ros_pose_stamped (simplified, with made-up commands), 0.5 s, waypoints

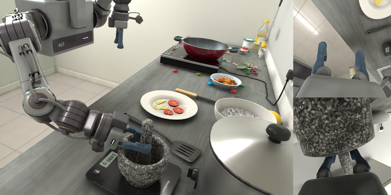R 608 -394 129, 86 37 -34, -40 92 0, 25. L 312 -11 241, -1 -5 -100, 62 -78 4, 72. Base. Camera 739 -768 468, -31 82 -48, 91 39 10
right_pose: {position: {x: 0.6083, y: -0.3937, z: 0.1291}, orientation: {x: -0.167, y: 0.801, z: 0.116, w: 0.564}}
right_gripper: {position: 0.0253}
left_pose: {position: {x: 0.3117, y: -0.0108, z: 0.2413}, orientation: {x: 0.944, y: 0.329, z: -0.012, w: 0.024}}
left_gripper: {position: 0.0720}
base: {forward: 0.0000, left: 0.0000, turn_left: 0.000}

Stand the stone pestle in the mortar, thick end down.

right_pose: {position: {x: 0.6082, y: -0.3938, z: 0.1289}, orientation: {x: -0.167, y: 0.800, z: 0.116, w: 0.564}}
right_gripper: {position: 0.0508}
left_pose: {position: {x: 0.3119, y: -0.0109, z: 0.2413}, orientation: {x: 0.944, y: 0.329, z: -0.012, w: 0.024}}
base: {forward: -0.0001, left: 0.0005, turn_left: 0.000}
